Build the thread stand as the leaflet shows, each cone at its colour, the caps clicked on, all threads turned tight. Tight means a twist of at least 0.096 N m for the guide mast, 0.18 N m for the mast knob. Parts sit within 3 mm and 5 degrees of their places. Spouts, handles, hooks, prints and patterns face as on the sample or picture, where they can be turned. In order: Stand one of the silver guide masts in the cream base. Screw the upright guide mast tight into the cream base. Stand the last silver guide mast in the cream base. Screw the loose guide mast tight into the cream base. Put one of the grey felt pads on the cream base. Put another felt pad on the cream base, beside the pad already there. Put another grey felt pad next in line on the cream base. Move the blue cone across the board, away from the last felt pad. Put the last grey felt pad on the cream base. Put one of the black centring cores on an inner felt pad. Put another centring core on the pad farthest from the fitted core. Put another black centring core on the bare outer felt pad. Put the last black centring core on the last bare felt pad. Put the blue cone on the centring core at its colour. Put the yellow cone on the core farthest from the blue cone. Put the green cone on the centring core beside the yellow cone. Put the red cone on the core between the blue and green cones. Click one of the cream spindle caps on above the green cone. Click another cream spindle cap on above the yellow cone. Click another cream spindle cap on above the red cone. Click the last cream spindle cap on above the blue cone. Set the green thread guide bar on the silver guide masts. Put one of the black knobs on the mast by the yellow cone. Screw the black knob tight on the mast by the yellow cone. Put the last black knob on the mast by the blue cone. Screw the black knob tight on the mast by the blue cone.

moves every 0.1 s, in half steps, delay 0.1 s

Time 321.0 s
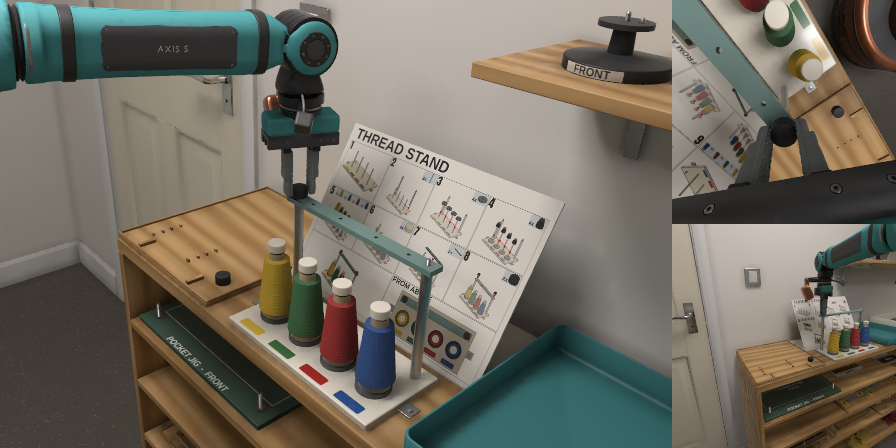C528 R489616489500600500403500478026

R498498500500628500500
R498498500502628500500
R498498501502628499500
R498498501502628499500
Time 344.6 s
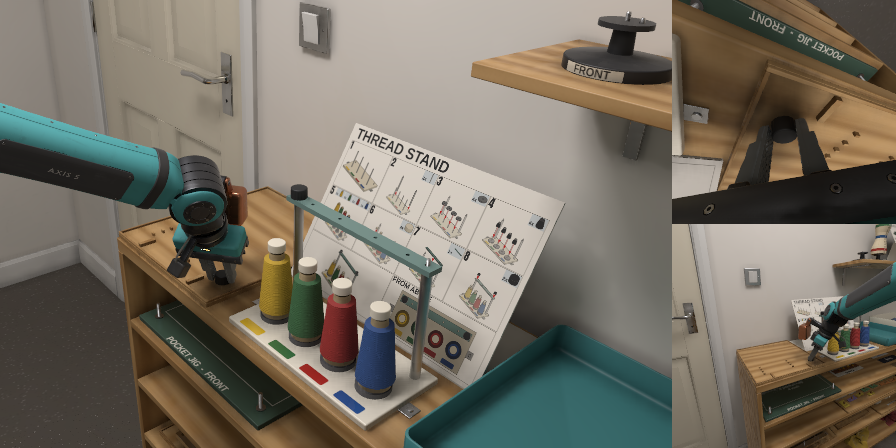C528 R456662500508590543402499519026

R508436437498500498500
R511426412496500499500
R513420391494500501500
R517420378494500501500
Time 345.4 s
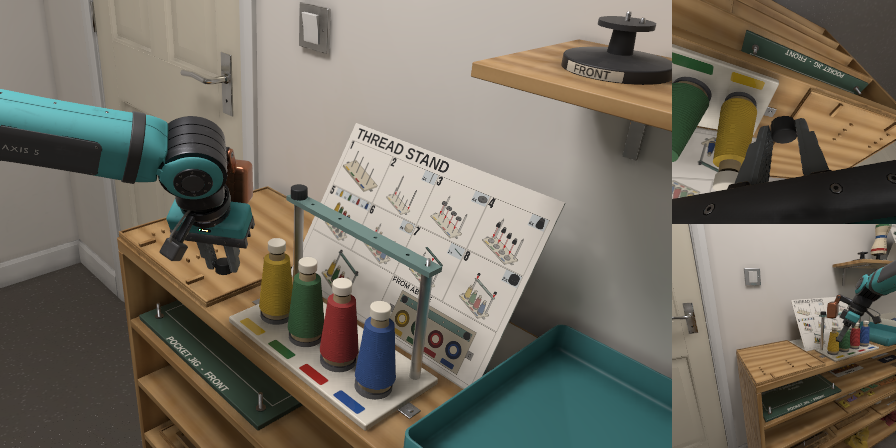C528 R463638468508591540402500519026

R612420435
R626422447
R633426452498500500500
R640436454496500499500
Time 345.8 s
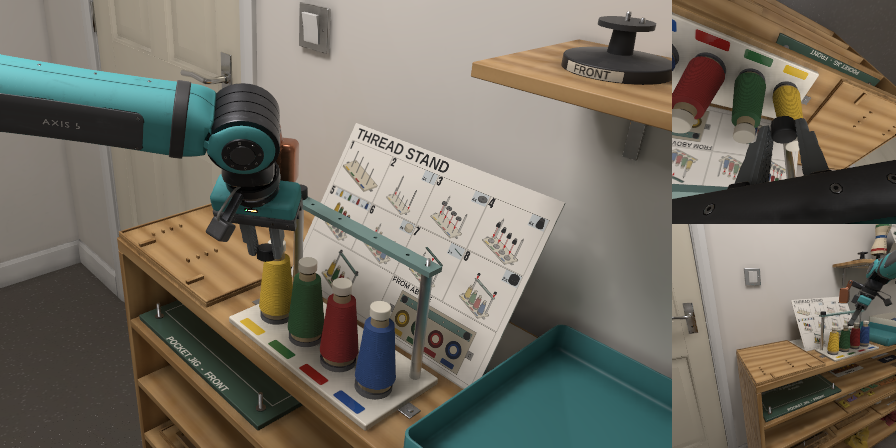C528 R482624457507592538402500519026

R644446454
R648456455496500499500
R648462455496500501500
R646466455496500501500
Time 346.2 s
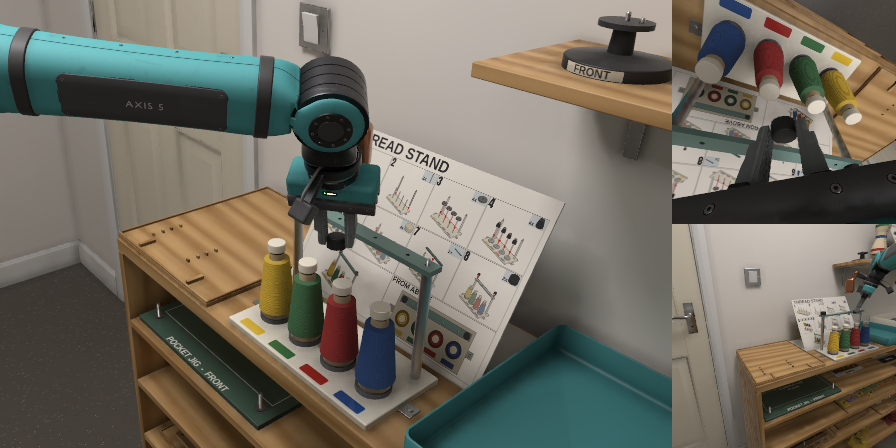C528 R508615449507593536402500519026

R634472456500500500500
R612480460506500497500
R581492468511500496500
R547500479513500495500
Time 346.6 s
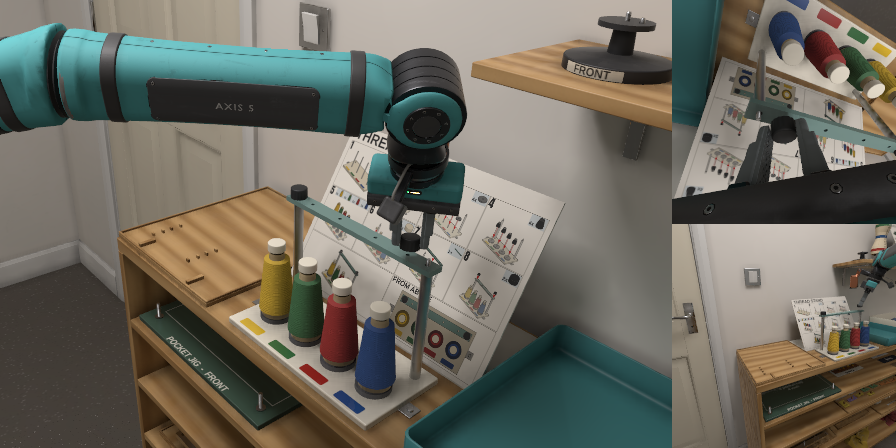C528 R530611441507593537402499519026

R520502488511502496500
R505500495
hold
hold
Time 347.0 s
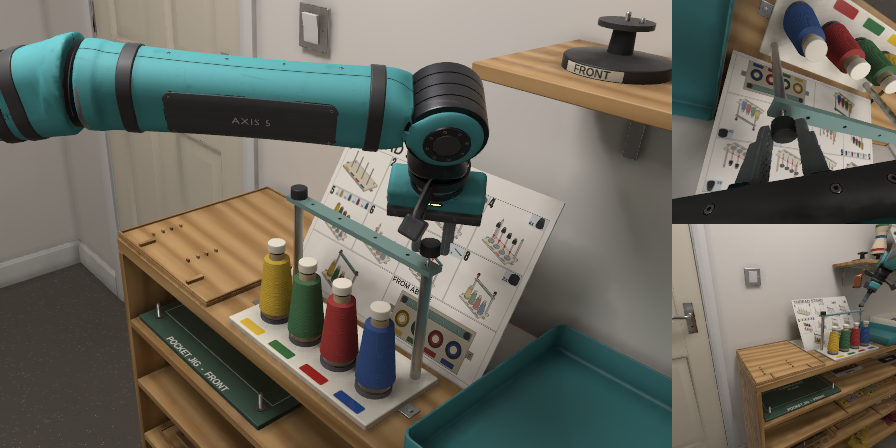C528 R535611439509590542402500520026

hold
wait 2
R496500501500498500500
R496504501
R496508501
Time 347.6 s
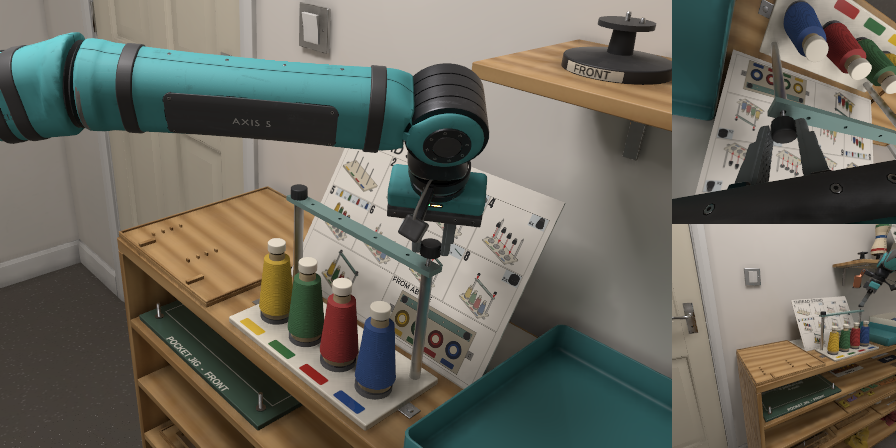C528 R535611439509590542402500519026

R498510498
R498512498
R498512498
R496510499
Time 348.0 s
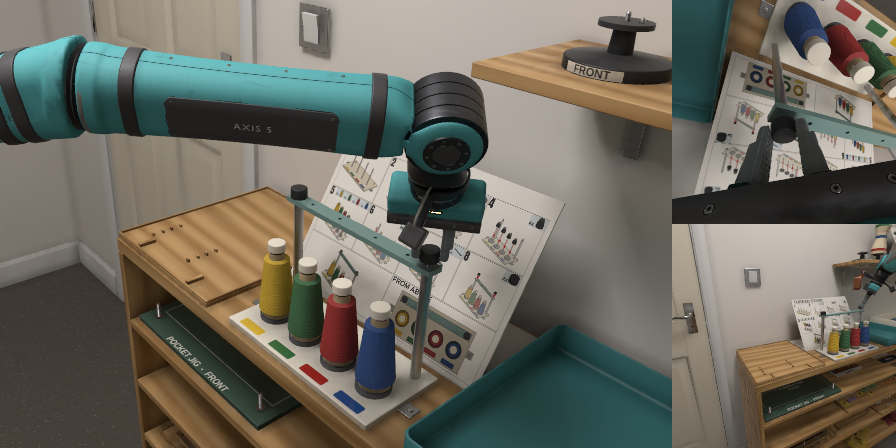C528 R535614439508590543402500519026

R496508499
R498508498500500500500
R498496500
hold
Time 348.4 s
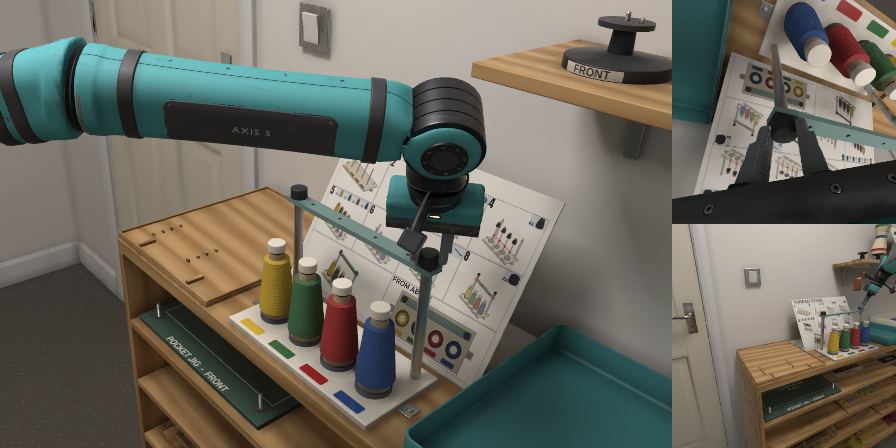C528 R535615439508590543402500519026

hold
hold
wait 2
R498498498500540500500
R498498498500580500500
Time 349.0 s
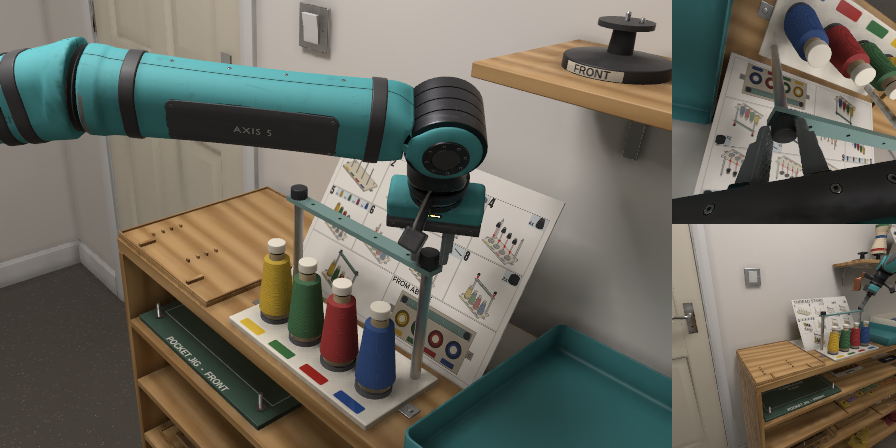C528 R535615439508590543402500519026

R498498499500610500500
R497498499500616500500
R497498499500612500500
R497498500499608499500
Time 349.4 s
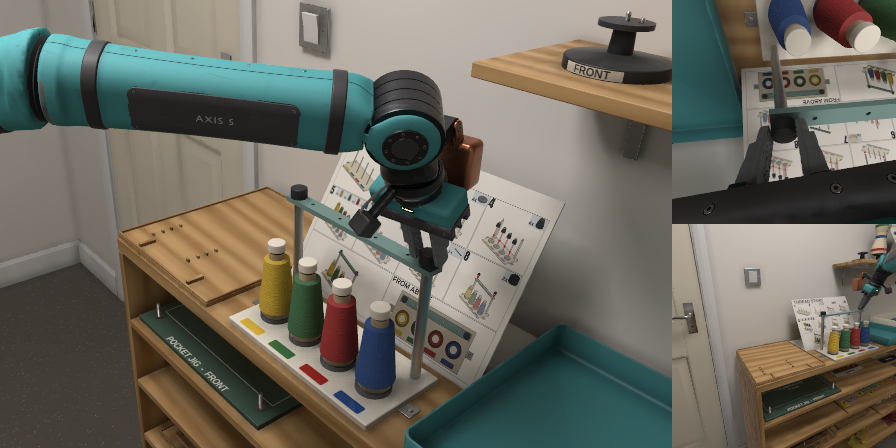C528 R535615439528590532426500567026

R498498499501604498500
R498498499501602498500
R498498499501602498500
R498498500498602500500
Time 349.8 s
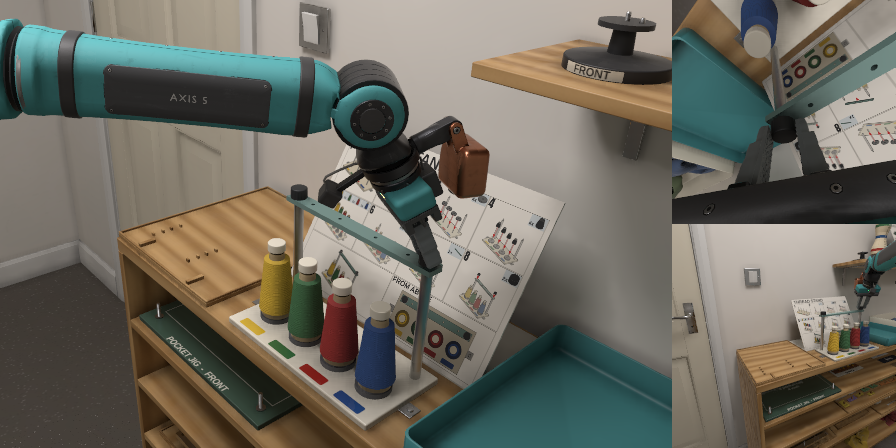C528 R535615439542590509480499598026

R498498500498604500500
R498498500498608500500
R498498499500612500500
R497498499500614500500
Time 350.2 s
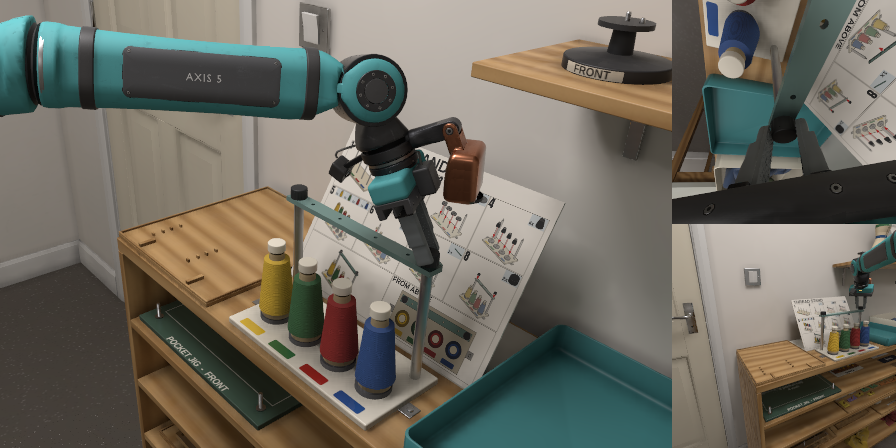C528 R535615439539590482542500591026

R497498499500618500500
R497498500499620501500
R498496499499618502500
R498496499499588502500
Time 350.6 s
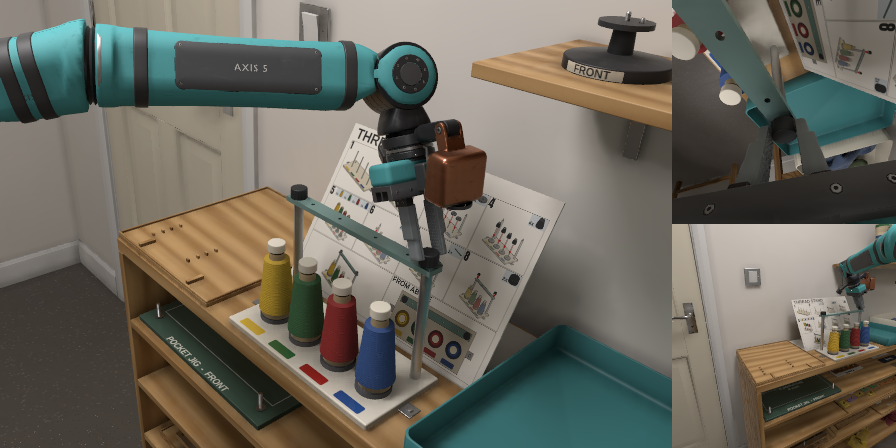C528 R535615439519590461591500543026

hold
R496496500500516500500
hold
hold
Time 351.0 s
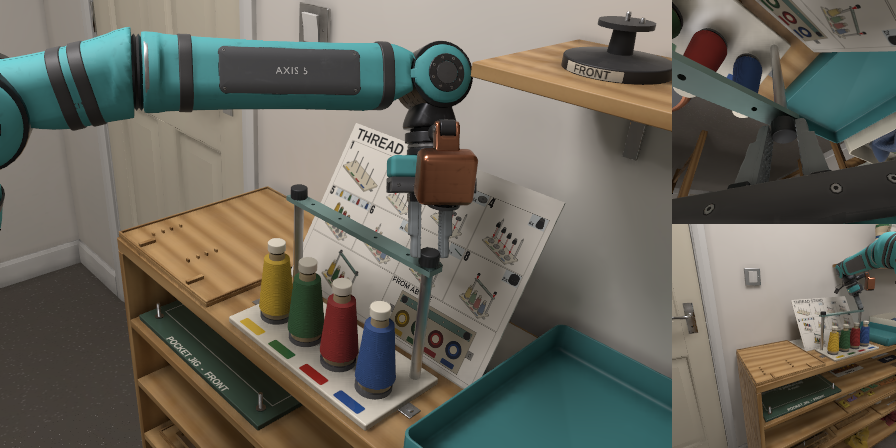C528 R535615439502590457600500505026

R498496500500500500510
hold
R498498500500498500500
R498498498500466500500
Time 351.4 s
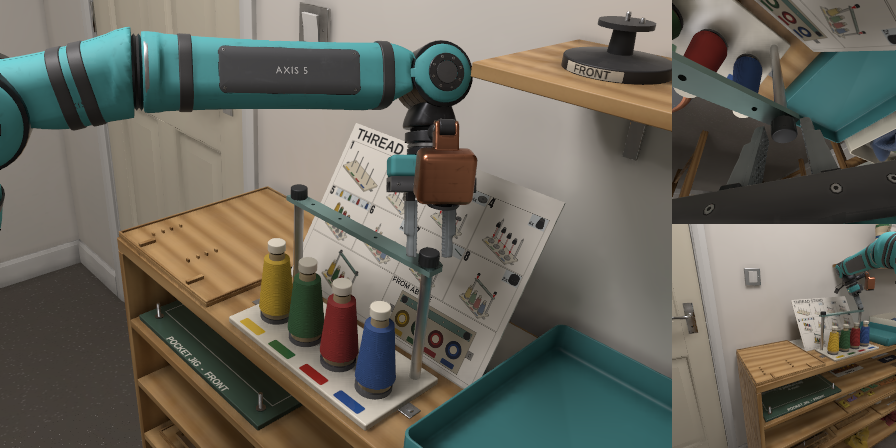C528 R535615439502590457600500505036

R496498498500428500500
R494496497500394500500
R494494499500382498500
R498496499501380498500
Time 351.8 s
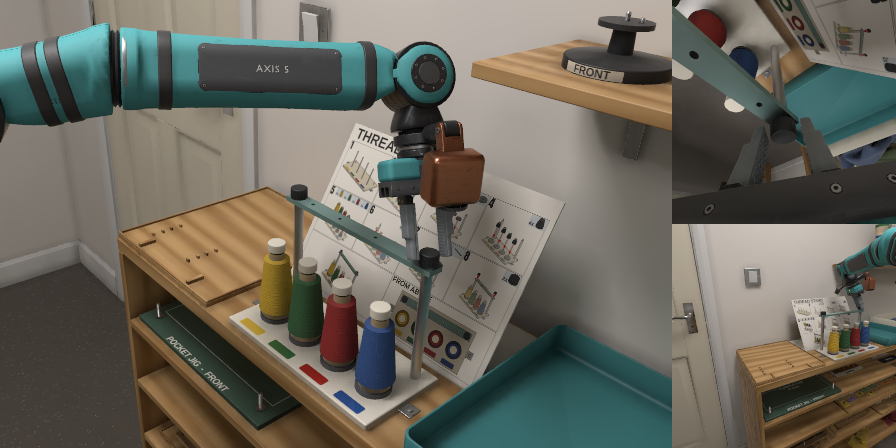C528 R535615439516590460593501538036

R497496501501382498500
R497496500501386499500
R497496500502392499500
R497496499502396499500
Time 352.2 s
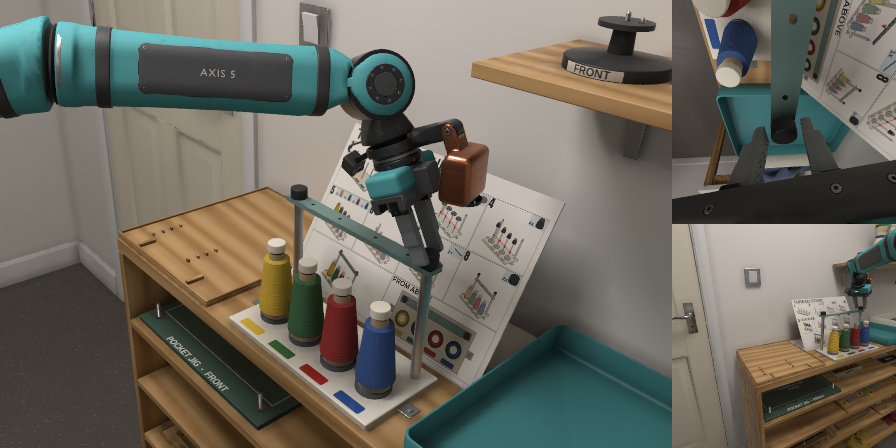C528 R535615439538590480546501589036

R497496499501398497500
R498496498502398498500
R498496498502398498500
R498496500502400498500
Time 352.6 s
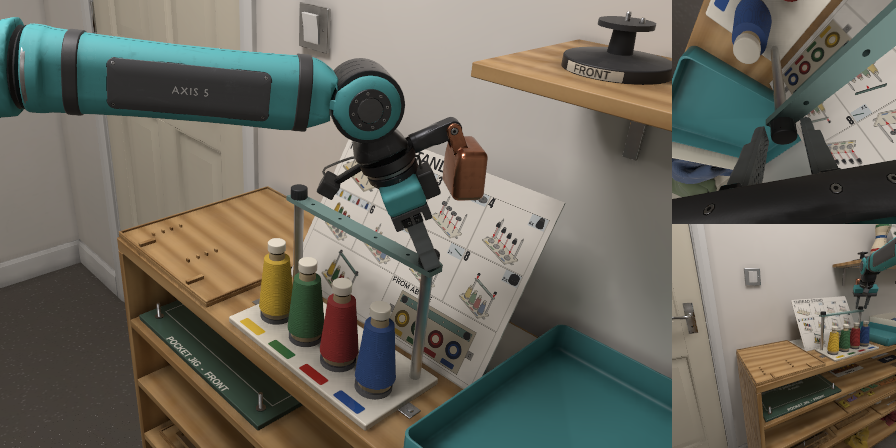C528 R535615439542590506485500599036

R498496499503396499500
R498496499500392500500
R498496499500386500500
R497496500500382500500
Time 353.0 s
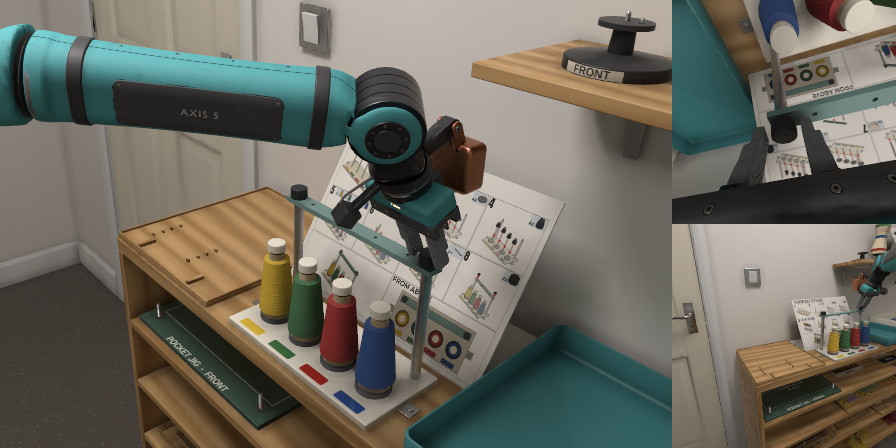C528 R535615439531590530430500571036

R497498500503398500500
R497498499503436501500
R496498499501472502480
hold
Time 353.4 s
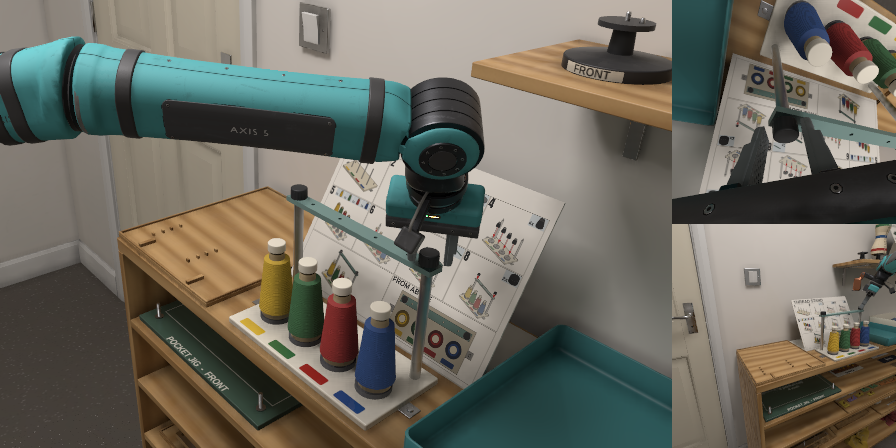C528 R535615439508590543402500519036

hold
R498496498500500500500
R498496500500518500500
R498496500500556500500
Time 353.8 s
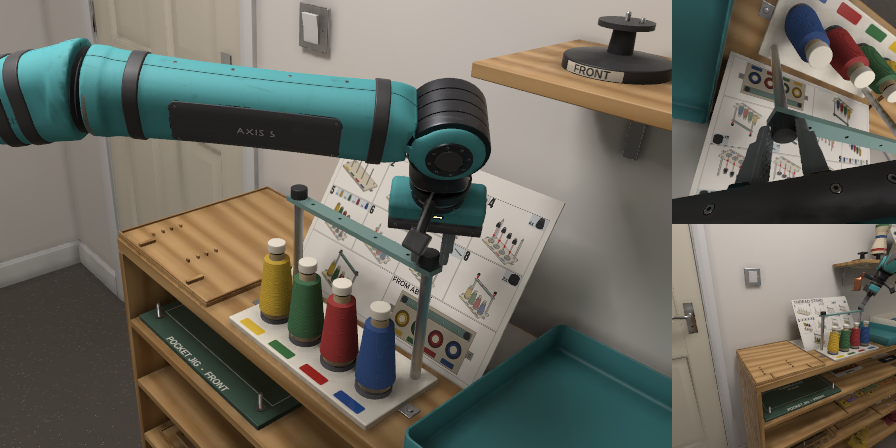C528 R535615439507590543401500516026

R498496498500592500500
R498496499500612500500
R497496499500614500500
R497496499499610498500
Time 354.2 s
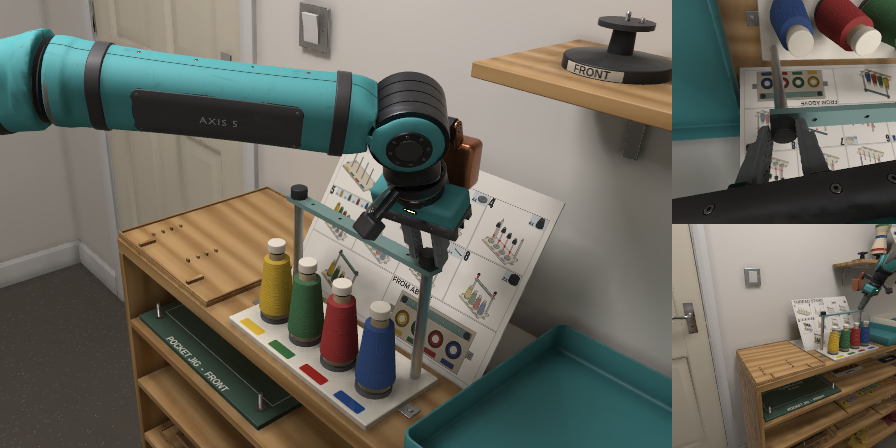C528 R535615439527590533423499563026

R497496500500606497500
R497496500501602498500
R498496499501602498500
R498496499500600500500
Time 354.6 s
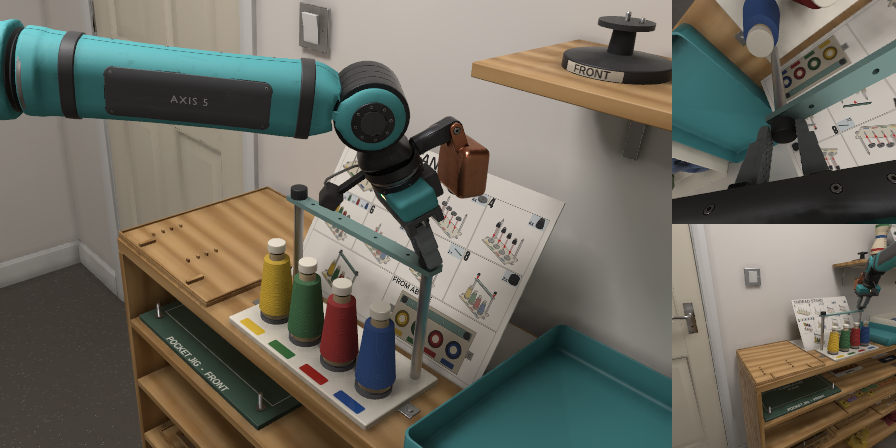C528 R535615439541590511476500597026

R498496500498602500500
R498496500500602500500
R498496498500606498500
R498496499499610498500
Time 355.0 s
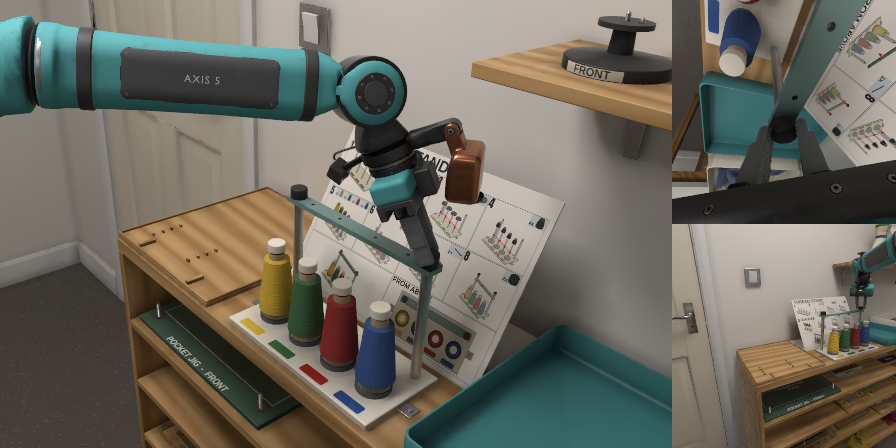C528 R535615439540590485536500593026

R497496499498616501500
R497496500498620501500
R497496500499622501500
R496496499500616500500
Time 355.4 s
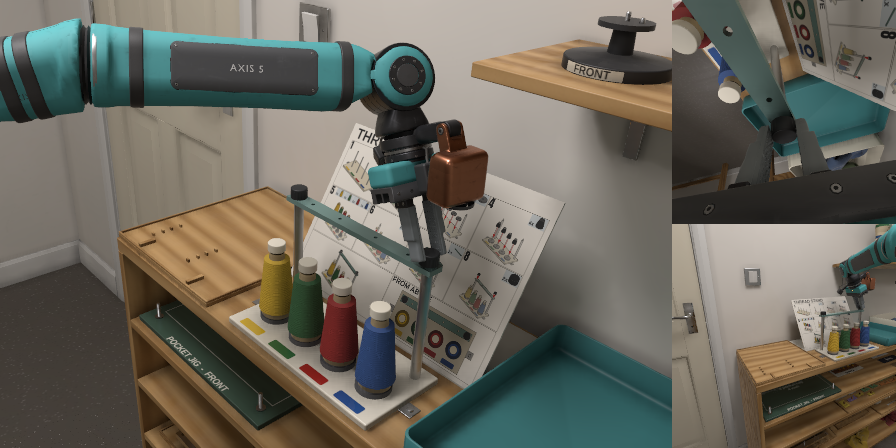C528 R535615439521590462588500548026

R498496499500582500500
hold
hold
hold
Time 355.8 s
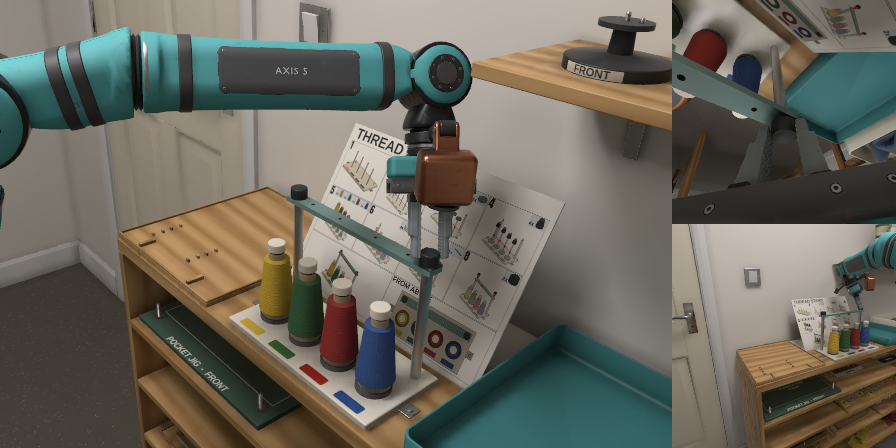C528 R535615439502590457600500505026

hold
hold
R496496500500500500510
hold
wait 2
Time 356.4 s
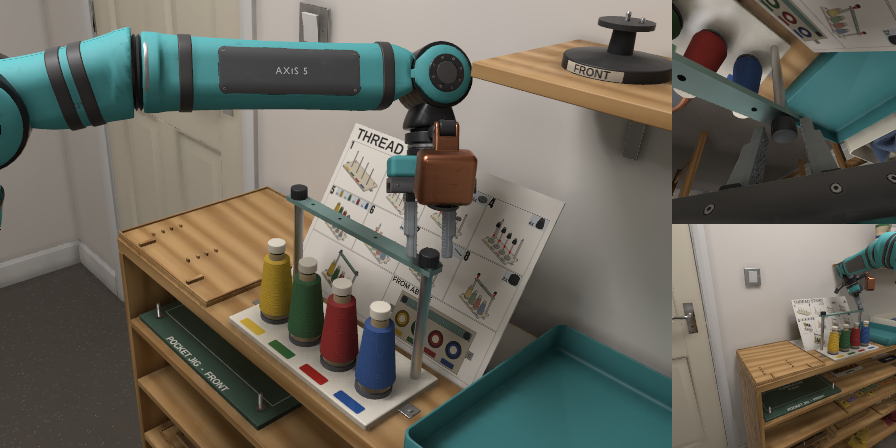C528 R535615439502590457600500505036

R498498500500494500500
R498498500500460500500
R498498500500420500500
R494494497500392500500
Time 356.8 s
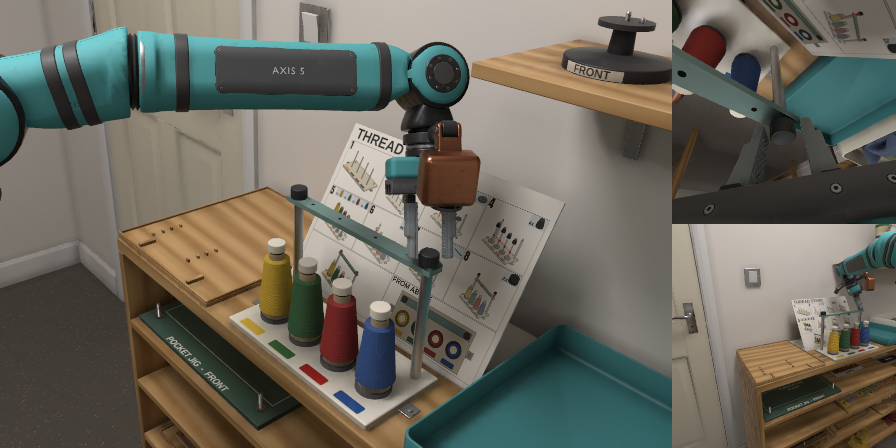C528 R535615439507590457598501517036

R494494499500380498500
R496496498501380498500
R498496499501382498500
R499496499501388499500
